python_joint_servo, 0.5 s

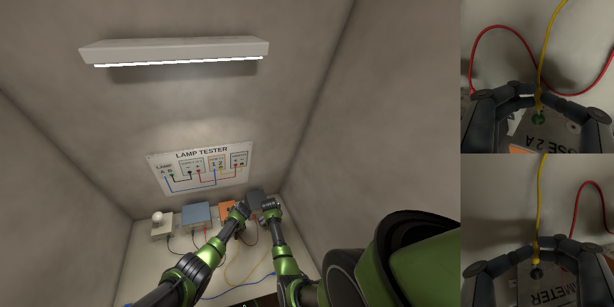R joints 12 -1 85 -25 -77 -101, 452 -310 893, 1 25 -97, -6 97 25, 4, tips 0 -13 127, 12 9 130, -12 8 130. L joints -45 26 49 -20 -91 -46, 456 -138 894, 1 -25 -97, 8 97 -24, 5, tips 0 13 127, 12 -9 129, -12 -9 130. Torso joints 831. Base. Camera 115 -20 1843, 71 -16 -68, -22 -98 0
right.servo_j([0.205, -0.012, 1.488, -0.437, -1.346, -1.757])
right.gripper.move(0.004)
right.move_thumb(0.000, -0.013, 0.127)
right.move_index(0.012, 0.009, 0.130)
right.move_middle(-0.012, 0.008, 0.130)
left.servo_j([-0.793, 0.459, 0.848, -0.355, -1.592, -0.804])
left.gripper.move(0.005)
left.move_thumb(0.000, 0.013, 0.127)
left.move_index(0.012, -0.009, 0.129)
left.move_middle(-0.012, -0.009, 0.130)
torso.move(0.831)
base.move(0.000, 0.000, 0.000)

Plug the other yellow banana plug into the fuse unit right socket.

right.servo_j([0.199, 0.002, 1.471, -0.433, -1.318, -1.791])
right.gripper.move(0.000)
right.move_thumb(0.000, -0.005, 0.123)
right.move_index(0.012, 0.004, 0.127)
right.move_middle(-0.012, 0.001, 0.126)
left.servo_j([-0.787, 0.450, 0.866, -0.380, -1.568, -0.853])
left.gripper.move(0.000)
left.move_thumb(0.000, 0.006, 0.123)
left.move_index(0.012, -0.004, 0.126)
left.move_middle(-0.012, -0.002, 0.127)
